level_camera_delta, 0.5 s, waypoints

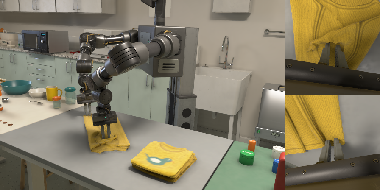R -309 538 1487, 8 100 2, -96 9 -25, 9. L -157 536 1161, 9 100 3, -96 9 -25, 14. Base. Camera 1318, 1 27 96, 100 -3 0

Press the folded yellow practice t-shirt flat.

R501502501500500500506 L502503500500500499506 B500500500
